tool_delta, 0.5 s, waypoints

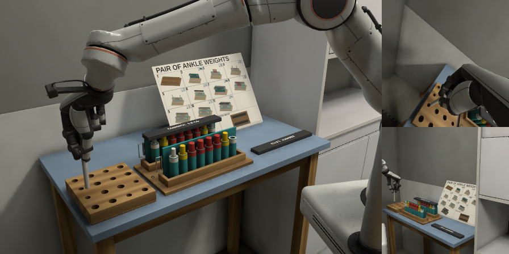R -268 393 803, -1 100 0, -63 -1 77, 1, tips 22 56 176, 34 77 177, 9 80 177, -14 58 83, -30 57 75. Base. Camera 1357, -1 38 93, 100 1 0

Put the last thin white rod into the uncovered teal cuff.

R422488429500500500499t501509497i499496499m499494498r499503497l500501498 B500500500
